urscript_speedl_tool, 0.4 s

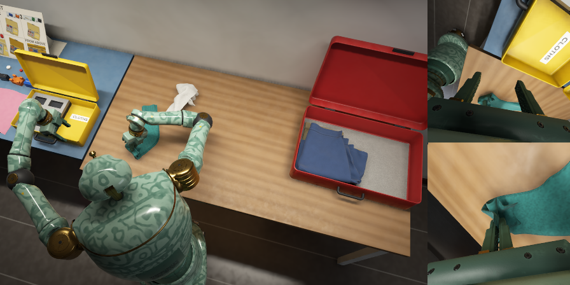R -421 1413 665, -30 91 -27, 67 41 62, 4. L -705 1286 689, 26 96 -1, 4 0 100, 66. Base. Camera 1457, -2 90 44, 100 2 0

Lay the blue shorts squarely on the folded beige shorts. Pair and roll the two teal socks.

speedl(in_tool([-0.001, 0.037, -0.018, 0.58, -0.01, 0.01]), a=5) # right
rq_move(251) # right
speedl(in_tool([0.000, 0.000, 0.000, 0.00, 0.00, 0.00]), a=5) # left
rq_move(102) # left
set_base([0.000, 0.000, 0.000])
